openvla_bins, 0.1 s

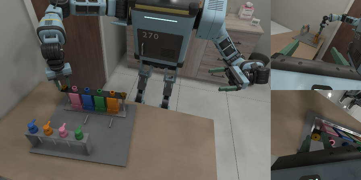R -368 -18 896, -3 73 68, 90 -28 33, 37. L 376 -49 808, -100 9 -3, -9 -74 67, 110. Base. Camera 1560, 3 -73 -69

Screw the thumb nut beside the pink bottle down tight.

128 128 128 128 128 128 94 128 128 128 128 128 128 255 128 128 128
